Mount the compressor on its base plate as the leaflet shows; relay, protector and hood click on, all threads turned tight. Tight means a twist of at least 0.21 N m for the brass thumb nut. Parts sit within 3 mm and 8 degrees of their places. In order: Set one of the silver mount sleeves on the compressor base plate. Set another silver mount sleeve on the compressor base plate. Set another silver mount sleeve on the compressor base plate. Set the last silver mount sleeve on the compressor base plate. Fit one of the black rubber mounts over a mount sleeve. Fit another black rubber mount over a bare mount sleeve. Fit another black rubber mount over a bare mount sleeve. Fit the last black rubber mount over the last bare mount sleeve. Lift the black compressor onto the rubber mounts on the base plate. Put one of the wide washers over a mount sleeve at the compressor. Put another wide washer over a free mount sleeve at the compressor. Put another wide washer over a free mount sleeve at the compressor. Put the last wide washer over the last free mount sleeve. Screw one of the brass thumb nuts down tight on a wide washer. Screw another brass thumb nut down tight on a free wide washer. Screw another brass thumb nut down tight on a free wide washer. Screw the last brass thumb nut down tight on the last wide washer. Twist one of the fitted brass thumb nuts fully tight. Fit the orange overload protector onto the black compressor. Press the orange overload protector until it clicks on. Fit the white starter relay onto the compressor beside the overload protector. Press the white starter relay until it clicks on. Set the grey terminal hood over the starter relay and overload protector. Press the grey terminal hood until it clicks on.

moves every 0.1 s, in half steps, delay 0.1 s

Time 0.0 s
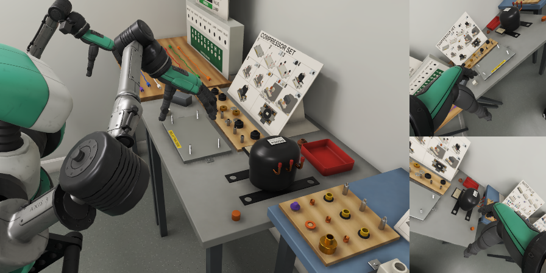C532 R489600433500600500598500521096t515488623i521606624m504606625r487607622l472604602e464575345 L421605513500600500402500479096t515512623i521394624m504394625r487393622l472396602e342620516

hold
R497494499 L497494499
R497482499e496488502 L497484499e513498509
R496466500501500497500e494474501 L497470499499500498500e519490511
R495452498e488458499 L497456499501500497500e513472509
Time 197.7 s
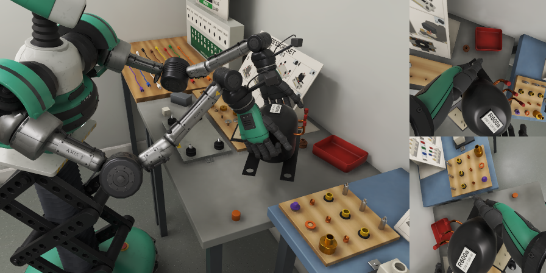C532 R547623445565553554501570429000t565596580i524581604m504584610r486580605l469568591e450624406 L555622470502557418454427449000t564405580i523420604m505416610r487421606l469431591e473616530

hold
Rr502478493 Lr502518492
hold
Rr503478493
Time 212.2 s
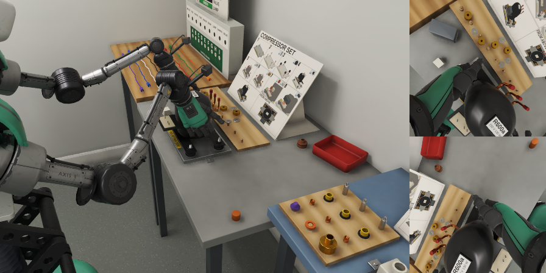C532 R499639496517556581542570443000t565596580i524581604m505579610r488566600l469568591e444631405 L486639528550557435498425433000t564405580i523420604m505427607r487418607l469431591e384620518

R510490466r499511505e525494464 L487490533m500490503r500502499
R509484467m500502500e522494467 L486482531m500492503
R507480472e518492473 L487480524
R503486483e512492483 L491486513
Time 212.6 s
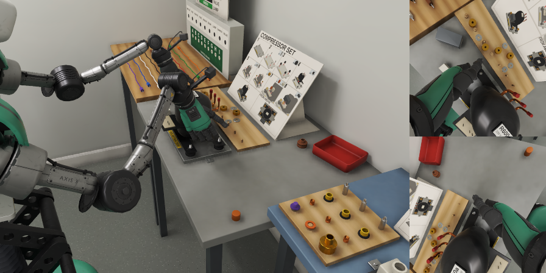C532 R501638490517557581542570442000t565596580i524581604m505584611r487577606l469568591e447631398 L484637535551557435498425433000t564405580i523420604m505417611r487422606l469431591e383619520

hold
hold
hold
R512492506 L507482481
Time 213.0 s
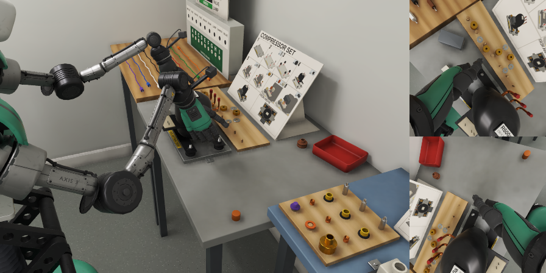C532 R501637488517557581542570442000t565596580i524581604m505584611r487578606l469568591e449630396 L483636536550557435498425433000t564405580i523420604m505416611r487422606l469431591e382618521

R525486510 L516464459
R538480515 L525446437
R545478516 L530436424
R543478515 L526440430
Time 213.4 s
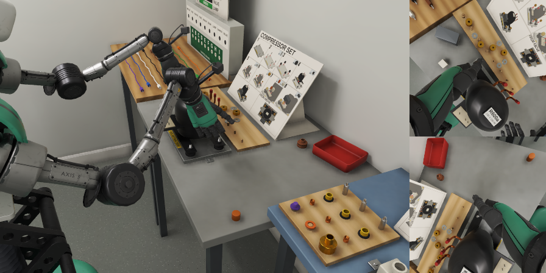C532 R507634491516557581542570442000t565596580i524581604m505584611r487578606l469568591e450627399 L487629527551557435498425433000t564404580i523420604m505416611r487422606l469431591e385617519

R532482511 L520454444m500501500
R518488505 L514474456m500508500
Lm499506501
L504502489m499503502
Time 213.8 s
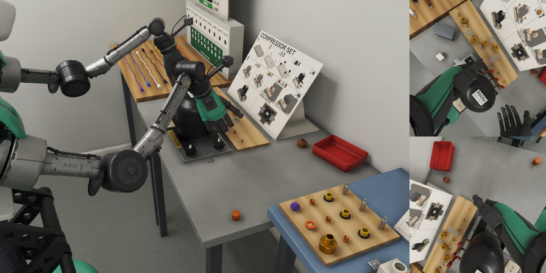C532 R513631493516557581542570442000t565596580i524581604m505584611r487578606l469568591e452621403 L490620518551558436498426432000t564405580i523420604m506416609r487422605l469431591e390613516

hold
Lm499501502
L503506492
R501500497 Lm499500502
hold
R501500497 Lm499499502
